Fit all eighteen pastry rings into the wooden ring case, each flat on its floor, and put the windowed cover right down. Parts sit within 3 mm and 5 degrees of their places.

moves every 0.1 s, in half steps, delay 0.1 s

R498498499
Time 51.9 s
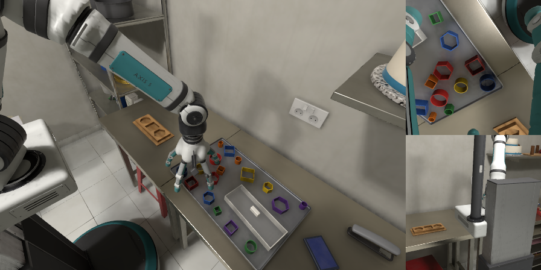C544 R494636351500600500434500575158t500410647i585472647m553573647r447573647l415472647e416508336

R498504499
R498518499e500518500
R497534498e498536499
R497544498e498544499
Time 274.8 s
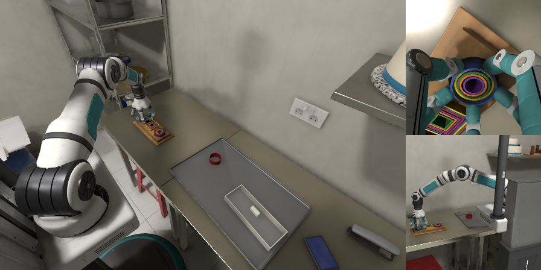C544 R414688481500600500590500543049t500468646i530490646m519527646r480527646l469490646e418573393

hold
hold
R501498496
hold
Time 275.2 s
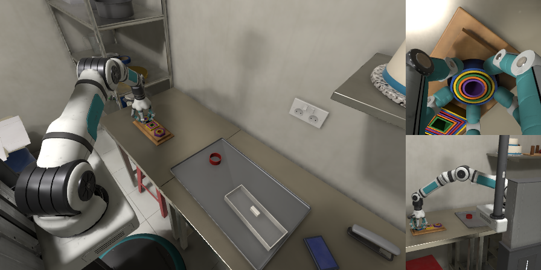C544 R414688481500600500590500543049t500468646i531490646m520527646r481527646l470490646e418573393

hold
Rt500502499i497501499m498498499r501498499l503501499
Rt500501500i499500500m499500500r500499500l500500501
Rt500499500i501500500m500501500r500501500l499500500
Rm501501500r499501500
Rt500499500i501500500l499500500
Rt500499500i501500500m501501500r499501500l499499500
Rt500498500i502499500m501501500r499501500l498499500
hold
Ri501500500
Rm499499500
Rr501500500l499500500
hold
R500486497
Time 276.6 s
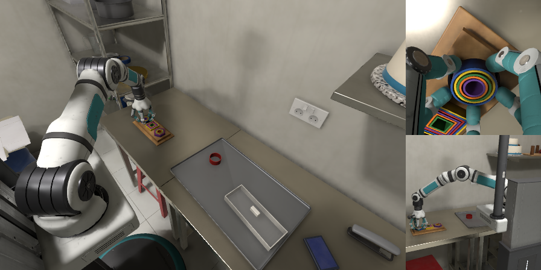C544 R414688481500600500590500543054t500465646i534489646m521528646r479529646l466489646e418573393

R500470497
R505446494t500499500m500501500r499500500
R515422486m501501500
R536416475t500499500i501500500l499500500
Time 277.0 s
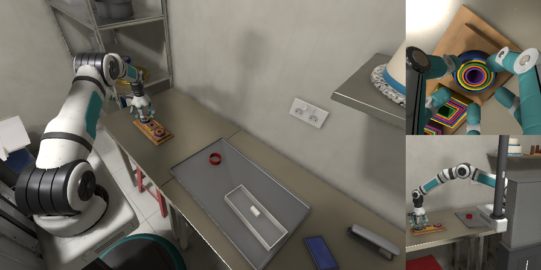C544 R416678480500600500590500543055t500464646i534489646m521529646r479529646l466489646e419565390

R558428459t500499500m501501500r499501500
R575452447
R586474439500502500500
R591490436
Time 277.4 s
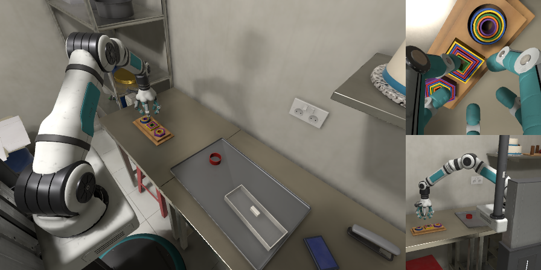C544 R431667470500600501590500543057t500463646i535489646m522529646r478530646l465489646e426550382

R591496436
R590498437
R590498437498502499500
R591498436
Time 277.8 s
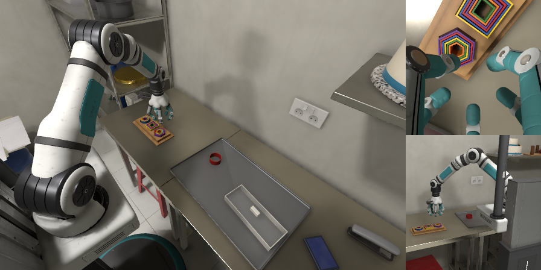C544 R450667456500600501591500542057t500463646i535489646m522529646r478530646l465489646e435542376

R591498436
R591498436
R589498435
R589496435
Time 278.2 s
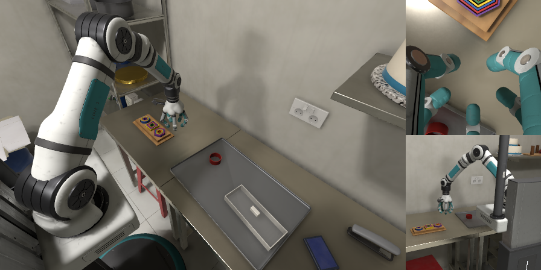C544 R470667443500600500591500542057t500463646i535489646m522529646r478530646l465489646e444538369

R591498436
R590498437498502499500
R590498437
R591498436
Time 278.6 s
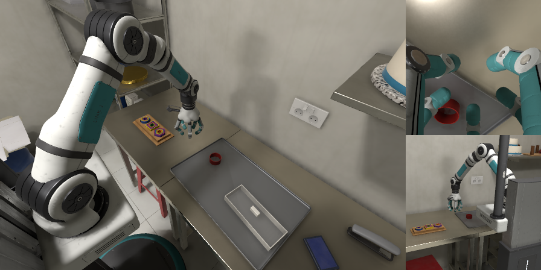C544 R490667430500600500591500541057t500463646i535489646m522529646r478530646l465489646e453536363

R591498436
R590502437
R589512439500502500500
R578534446
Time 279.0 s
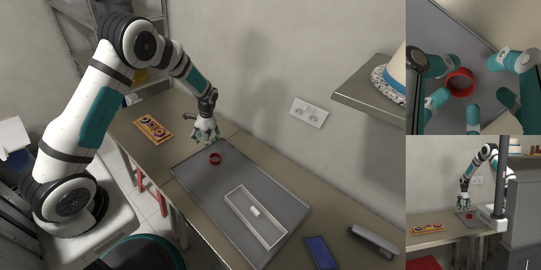C544 R509668416499600500591501540057t500463646i535489646m522529646r478530646l465489646e463536358

R561558456
R540564470
R519554484
R505534494
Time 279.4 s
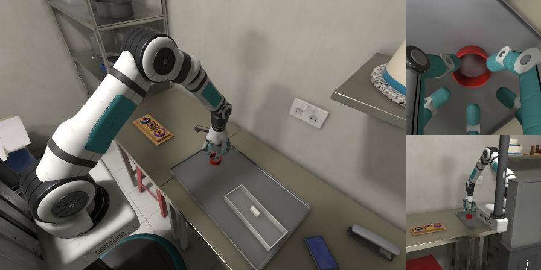C544 R519681410499600500592501540057t500463646i535489646m522529646r478530646l465489646e471544359

hold
hold
R500498497
hold
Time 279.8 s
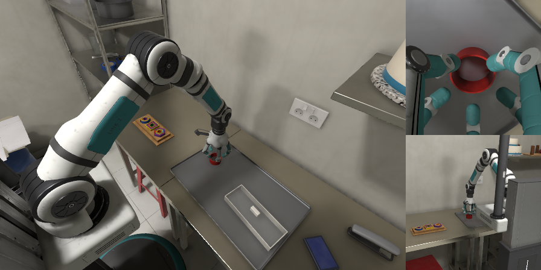C544 R519683410500600500592501540057t500463646i535489646m522529646r478530646l465489646e471545359

hold
R500502497t500498500i502499500m501502500r499502500l498499500
R500508497t500495500i505498500m503504500r498504500l495498500
R500512497i504498500
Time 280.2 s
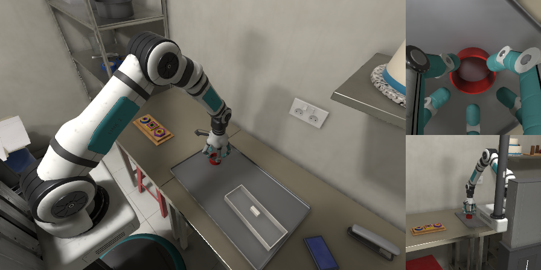C544 R519684410500600500592501540061t500461647i537488646m523531646r477531646l463488646e472546360

R500512497
R500512497
R500514497
R500516497
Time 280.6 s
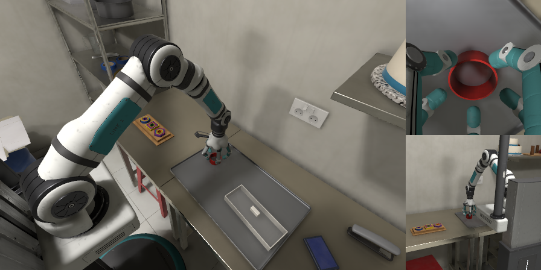C544 R519687410500600500592501540067t500458646i539487646m524533646r476534646l460487646e473548361

R500514497
R500506497
hold
hold
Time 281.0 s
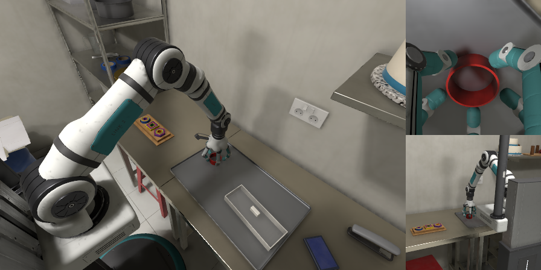C544 R519689410500600500592501540067t500458646i539487646m524533646r476534646l460487646e473549361

Rt500503500i497501500m498498500r501498500l503501500
Rt500505500i496502500m497497500r502497500l504501500
Rl504501500
Rt500504500i496501500m498497500r502497500l504501500
Rt500501500i499500500m500499500r500499500l501500500
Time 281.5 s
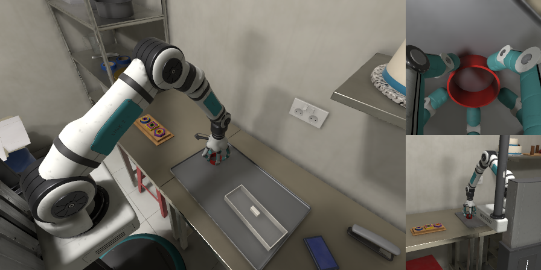C544 R519689410500600500592501540057t500464646i535489646m521530646r478530646l465489646e473549361

Rt500504499i495502499m497495499r503496499l505502499
Rt500505498i493502498m496494498r504494498l507502498
hold
R500490497
R500472497
R494446501
R487420508
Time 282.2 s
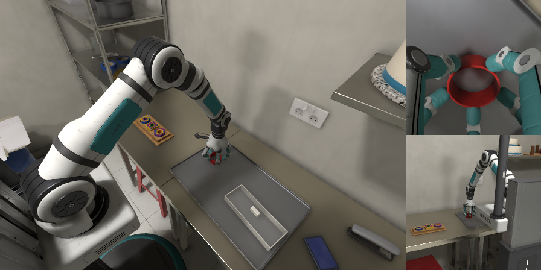C544 R519686410500600500592501540056t500464646i534489646m521530646r479530646l466489646e471545360

R470414520
R448426533
R428448546
R416472555500498500500
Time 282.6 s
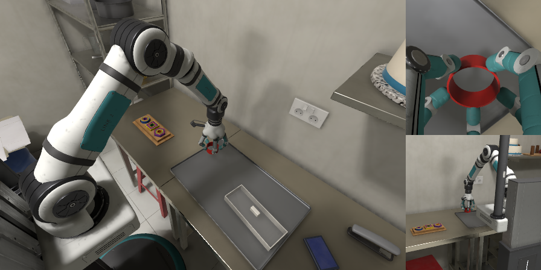C544 R510669416500600500592500540056t500464646i534489646m521530646r479530646l466489646e462536358

R411490558
R411496558
R411496558
R411498558502498501500
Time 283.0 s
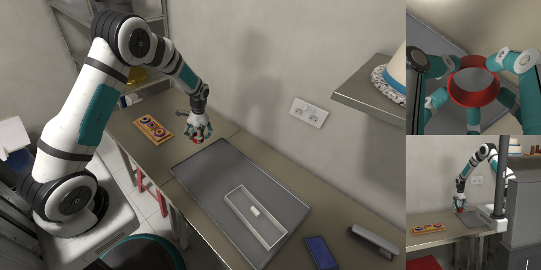C544 R491667429500600500591500541056t500464646i534489646m521530646r479530646l466489646e452536364

R408498559
R408498559
R411498558
R411498558
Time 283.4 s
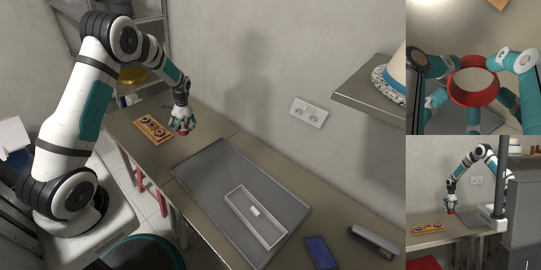C544 R472667442500600500591500542056t500464646i534489646m521530646r479530646l466489646e444538370

R411498558502498501500
R409498557
R411498558
R410498560
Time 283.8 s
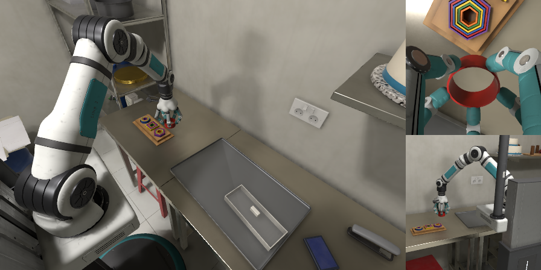C544 R452667455500600500591500542056t500464646i534489646m521530646r479530646l466489646e435543376

R410498560500498500500
R409496557
R409500557
R411506558
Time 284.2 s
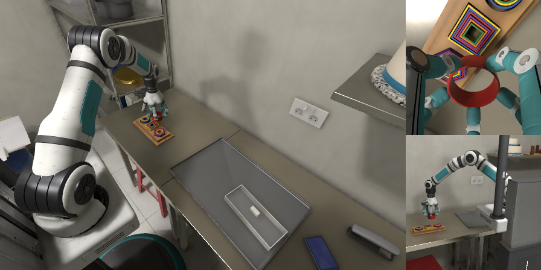C544 R433667469501600499590500543056t500464646i534489646m521530646r479530646l466489646e426551383

R418522553502498501500
R431542545
R453552530
R478548513
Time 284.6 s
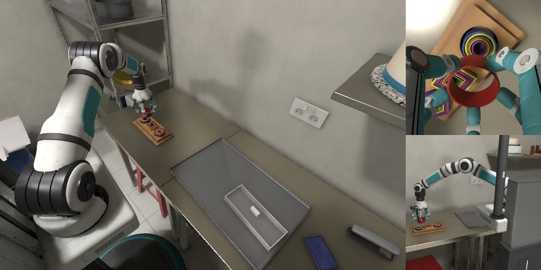C544 R416674480500600499590500544056t500464646i534489646m521530646r479530646l466489646e419565390

R492532501
hold
hold
R501496498
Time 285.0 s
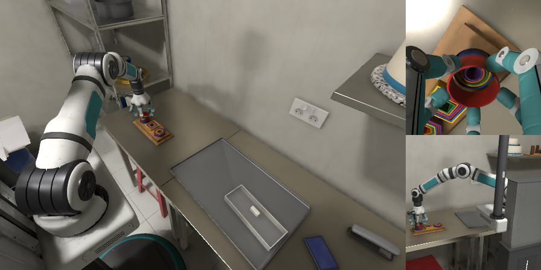C544 R414680481500600500590500544056t500464646i534489646m521530646r479530646l466489646e418568391

hold
hold
R500498497
R498500496
R498502496
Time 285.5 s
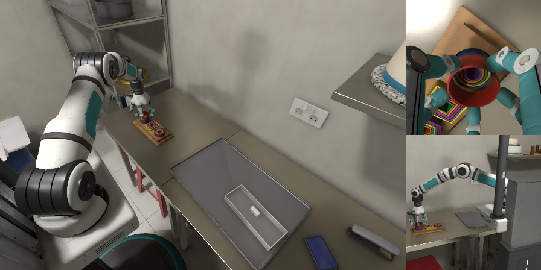C544 R414680481500600500590500544056t500464646i534489646m521530646r479530646l466489646e418568391

R500502497
R500502497
R501506496t500503499i494502498m496495498r504496498
R501508496
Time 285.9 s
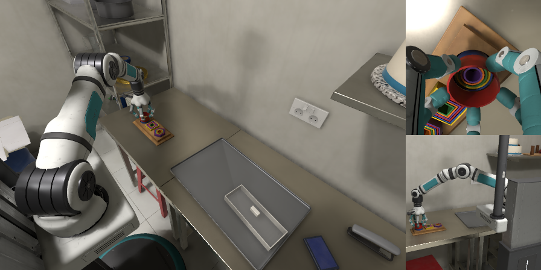C544 R414682481500600500590500544056t500464646i534489646m521530646r479530646l466489646e418569391

R500508497
R500508497
R500508497
R500506497
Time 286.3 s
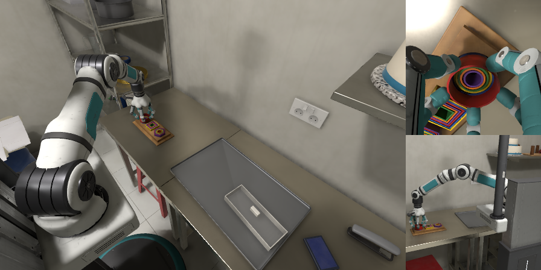C544 R414684481500600500590500544056t500464646i534489646m521530646r479530646l466489646e418571392

R500506497
R500508497
R500508497
R500508497
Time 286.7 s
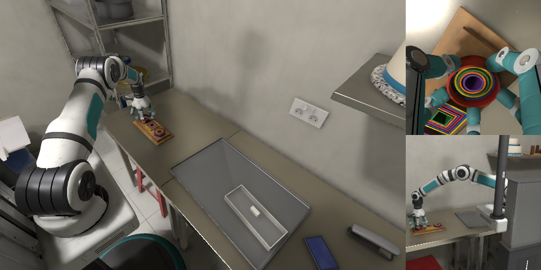C544 R414686481500600500590500544056t500464646i534489646m521530646r479530646l466489646e418572392

R500508497
R500506497
R500504497
hold
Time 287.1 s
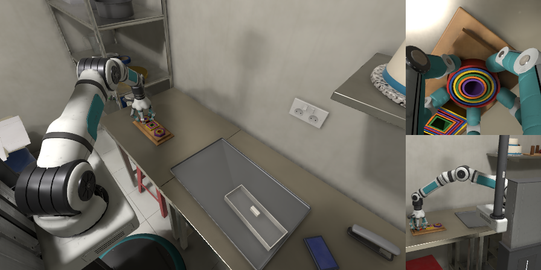C544 R414688481500600500590500544056t500464646i534489646m521530646r479530646l466489646e418574393

hold
Ri495501499m497497499r503497499l504502499
Rt500501500i498500500m499499500r501499500l501501500
Rt500499500i501500500m501500500r500501500l499500500
hold
Rt500499500i501500500m501501500r500501500
Rt500499500i501500500r499501500l499499500
Rt500498500i502499500m501502500l498499500
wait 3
R502496497r500499500
R502482497
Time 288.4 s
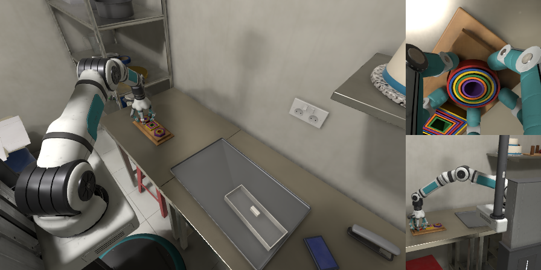C544 R414688481500600500590500544062t500461646i537488646m523532646r477532646l463488646e418573393

R501466496i501500500
R504442491t500499500r500501500
R512426484r499501500l499500500
R528422469
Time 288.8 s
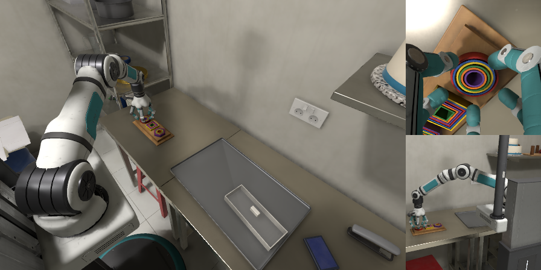C544 R415680480500600500590500544063t500460646i538488646m523532646r477532646l462488646e419565390

R542434454500498500500m501500500
R552454444
R555474444
R545490454
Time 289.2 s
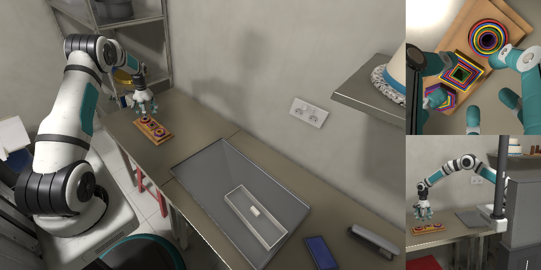C544 R424668471500600501589500545064t500460646i538488646m524532646r476532646l462488646e424550382

R530496467498498499500
R513498482
R504498491
hold
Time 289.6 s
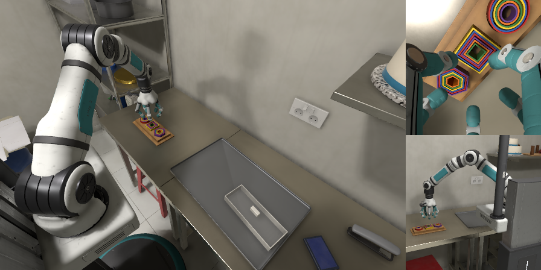C544 R430667465500600500589500546064t500460646i538488646m524532646r476532646l462488646e425547380

hold
R514496485t500501500i499500500m499499500r501499500l501500500
R527496470500498500500t500504500i496501500m497497500r502497500l504501500
R547496450
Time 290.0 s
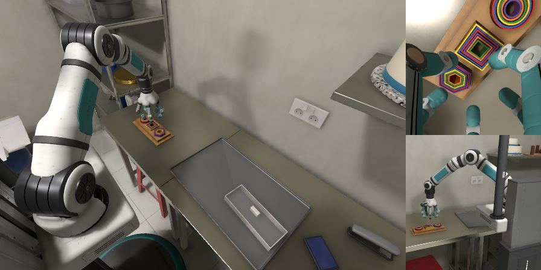C544 R433667462500600500589500546061t500461646i537488646m523531646r477531646l463488646e427545379

R561498436502496501500t500504500i496501500m497497500r502497500l504501500
R572498424t500504500i496501500m498497500r502497500l504502500
R575498421500498500500t500503499i496501499m498496499r503497499l504502499
R575498421498498499500t500512496i483505494m490486494r510486494l516506494
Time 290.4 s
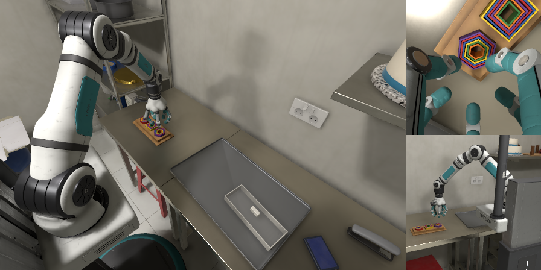C544 R447667447500600501588500548052t500466646i532490646m520528646r480528646l468490646e434537371

R576498422498496499500t500501500i499500500m499499500r501499500l501500500
R577498421t500505499i493503498m496494498r504494498l507502498
R577498421500498500500t500495502i508498503m504506503r496506503l493497503
R576496419l495498502
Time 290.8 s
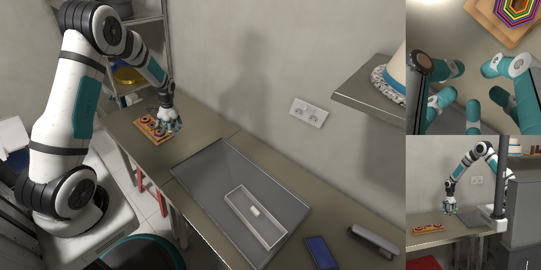C544 R464667431499600501587500550039t500471645i525492644m516522644r484522644l474492644e441531363

R575496421498498499500i506498502
R575498421498496499500t500498501
R576498422
R577498421
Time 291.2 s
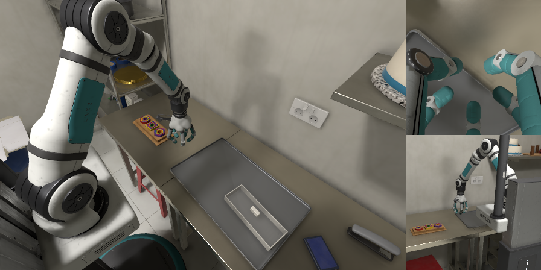C544 R480667414499600500586500552049t500467647i531490646m519526646r481527646l469490646e448527355

R577498421498498499500
R575500421498496499500
R576498422
R575498421501498498500
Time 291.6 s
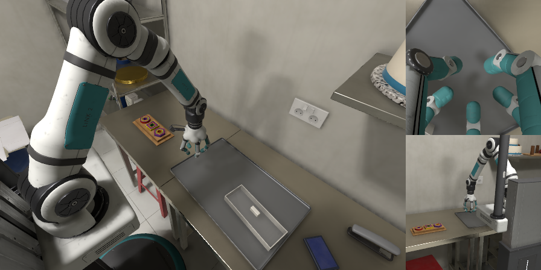C544 R497667397499600500585500553049t500467647i531490646m519526646r481527646l469490646e456526348

R576498419501498498500
R577498421498498499500
R576498422498496499500
R576498422
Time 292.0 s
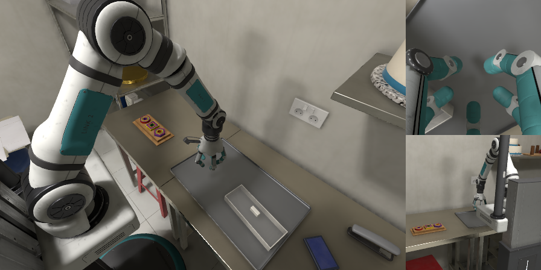C544 R514667381500600501583500555049t500467647i531490646m519526646r481527646l469490646e463526340

R575498421498498499500
R575498421498498499500
R576498422
R576500422500498500500
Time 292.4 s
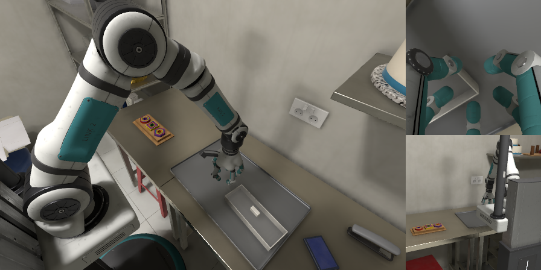C544 R530667364500600500583500556049t500467647i531490646m519526646r481527646l469490646e471527333

R576500422500496500500
R575500421
R573506423498498499500
R567522431
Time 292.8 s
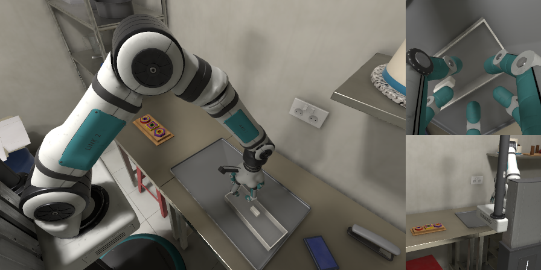C544 R546668347499600501581500558049t500467647i531490646m519526646r481527646l469490646e479532325

R557538441500498497500
R536542462
R515538484
R504522495498500499500
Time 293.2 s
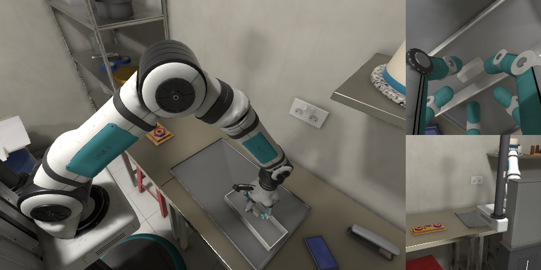C544 R555676338500600501581500559049t500467647i531490646m519526646r481527646l469490646e487539322

hold
hold
hold
hold
hold
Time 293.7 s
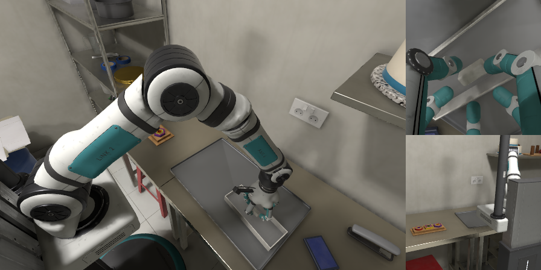C544 R555677338500600500581500559049t500467647i531490646m519526646r481527646l469490646e488540323

R497498500
R496498502
hold
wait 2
R498512499
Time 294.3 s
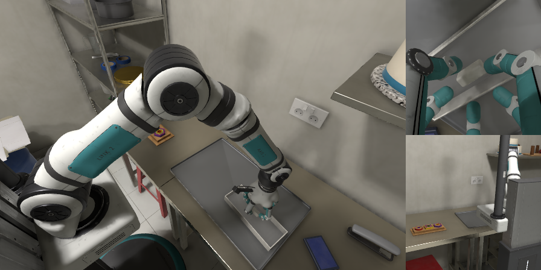C544 R555677339500600500581500559049t500467647i531490646m519526646r481527646l469490646e488540323

R497526500
R497532500
R498528499
R498516499
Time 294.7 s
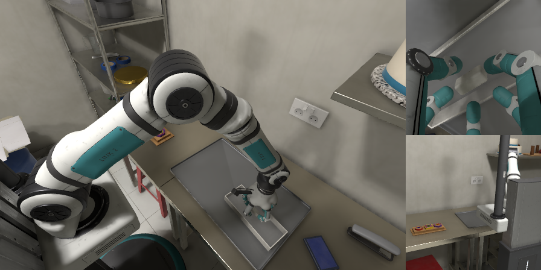C544 R555683339500600500581500559049t500467647i531490646m519526646r481527646l469490646e491543323

hold
hold
hold
Rt500504500i497501500m498498500r501498500l503501500
Rt500507500i494502500m496495500r503495500l506502500
